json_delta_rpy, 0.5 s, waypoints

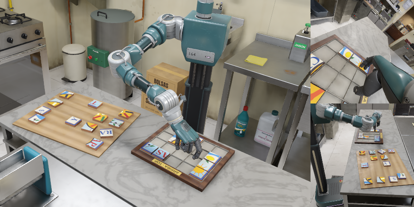R 558 98 70, 1 0 -100, 25 97 0, 63, tips 15 8 124, 23 85 126, 7 86 125, -10 40 66, -22 40 58. Base. Camera 1572 273 897, -82 -26 -52, -34 94 6

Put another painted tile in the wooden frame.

{"arm": {"position": {"x": 23.5, "y": -190.6, "z": 5.4}, "rotation": {"roll": -0.1, "pitch": 0.3, "yaw": 2.7}, "grip": 0.66, "thumb": {"thumb_x": 0.2, "thumb_y": 0.1, "thumb_z": 0.0}, "index": {"index_x": 0.0, "index_y": 0.2, "index_z": 0.0}, "middle": {"middle_x": 0.0, "middle_y": 0.4, "middle_z": 0.0}, "ring": {"ring_x": 0.0, "ring_y": 0.0, "ring_z": -0.2}, "little": {"little_x": 1.0, "little_y": -1.0, "little_z": 1.0}}}
